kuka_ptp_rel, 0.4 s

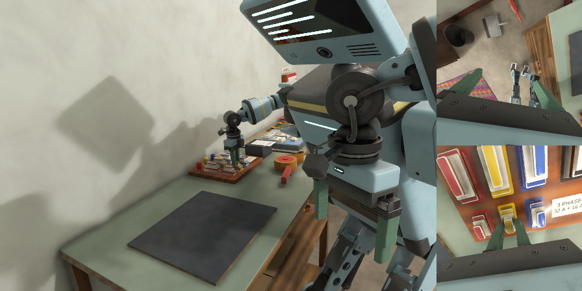R joints 114 129 -105 121 -97 77 -133, 164 -597 64, -1 0 -100, -81 -58 1, 24. L joints 7 133 32 133 126 -69 55, 345 259 267, 0 0 -100, 0 -100 0, 110. Torso joints 419. Base. Camera 645 541 539, -32 -90 -30, -93 36 -9

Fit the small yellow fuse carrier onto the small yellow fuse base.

R: PTP_REL {A1 -1.08, A2 1.21, A3 7.51, A4 1.22, A5 3.95, A6 5.41, A7 -0.62}
R: GRIP(63.6)
L: PTP_REL {A1 0.07, A2 -0.05, A3 -0.01, A4 0.03, A5 0.00, A6 -0.04, A7 0.00}
